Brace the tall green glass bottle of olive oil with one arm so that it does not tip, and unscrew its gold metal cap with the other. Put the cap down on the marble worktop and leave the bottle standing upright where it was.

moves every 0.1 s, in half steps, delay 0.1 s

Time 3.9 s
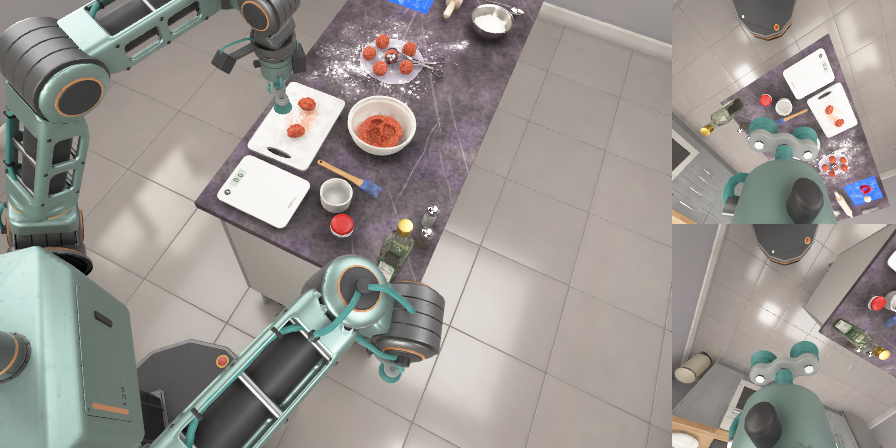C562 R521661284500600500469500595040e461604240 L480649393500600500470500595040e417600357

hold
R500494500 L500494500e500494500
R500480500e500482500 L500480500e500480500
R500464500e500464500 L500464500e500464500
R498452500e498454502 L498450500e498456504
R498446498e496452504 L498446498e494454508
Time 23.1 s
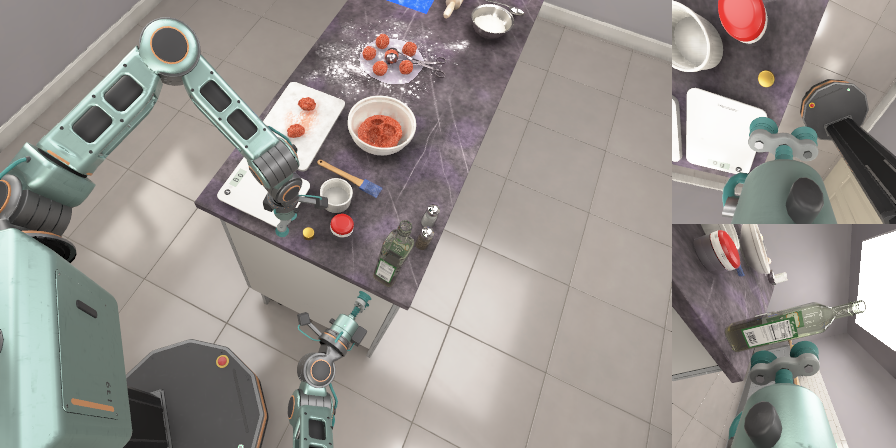C562 R524741330557500582500400500040e497699227 L478740376500600500462500407040e433640409

hold
hold
hold
hold
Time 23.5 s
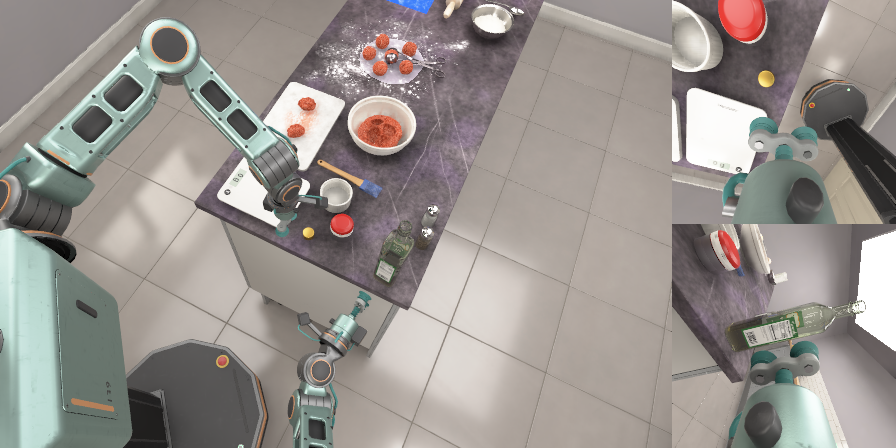C562 R524742330557500582500400500040e497699227 L478740377500600500462500407040e433640409

done
